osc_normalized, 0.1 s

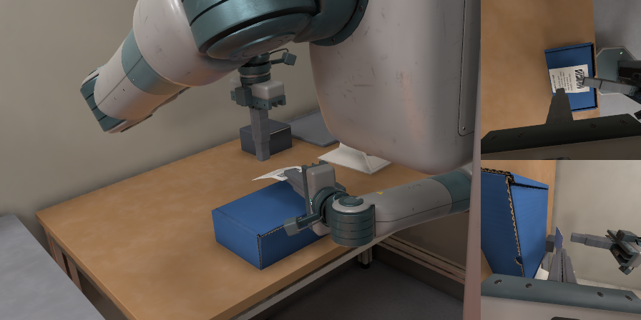R 495 -101 928, 97 -24 -7, 7 0 100, 0. L 569 -83 961, -1 0 -100, -100 -7 1, 0. Base. Camera -343 500 1402, 80 -46 -38, -53 -84 -10

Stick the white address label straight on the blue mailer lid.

[-0.008, 0.012, -0.004, 0.000, 0.000, 0.000, 0.99, 0.000, 0.002, 0.000, 0.000, 0.000, 0.000, 1.00, 0.000, 0.000, 0.000]
